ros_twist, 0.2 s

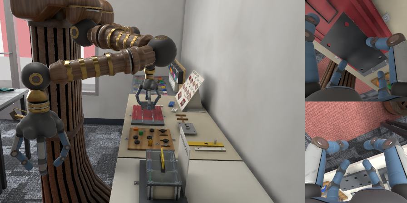R 48 -720 199, 0 0 -100, 94 34 0, 60, tips 0 -40 179, 40 0 179, 0 40 179, -40 0 179. L 403 300 100, 0 0 -100, 100 6 0, 79, tips 0 47 178, 115 0 177, 0 -51 179, -115 0 177. Base. Camera 349 -1459 644, 5 96 -29, 100 -3 5

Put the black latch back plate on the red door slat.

right_twist: {linear: {x: 0.000, y: 0.000, z: 0.000}, angular: {x: 0.00, y: 0.00, z: 0.00}}
right_gripper: {position: 0.060}
right_thumb: {thumb_x: 0.000, thumb_y: 0.000, thumb_z: 0.000}
right_index: {index_x: 0.000, index_y: 0.000, index_z: 0.000}
right_middle: {middle_x: 0.000, middle_y: 0.000, middle_z: 0.000}
right_ring: {ring_x: 0.000, ring_y: 0.000, ring_z: 0.000}
left_twist: {linear: {x: -0.007, y: -0.037, z: -0.053}, angular: {x: -0.02, y: 0.01, z: -0.15}}
left_gripper: {position: 0.064}
left_thumb: {thumb_x: 0.000, thumb_y: 0.000, thumb_z: 0.000}
left_index: {index_x: 0.000, index_y: 0.000, index_z: 0.000}
left_middle: {middle_x: 0.000, middle_y: 0.000, middle_z: 0.000}
left_ring: {ring_x: 0.000, ring_y: 0.000, ring_z: 0.000}
cmd_vel: {linear: {x: 0.000, y: 0.000}, angular: {z: 0.00}}
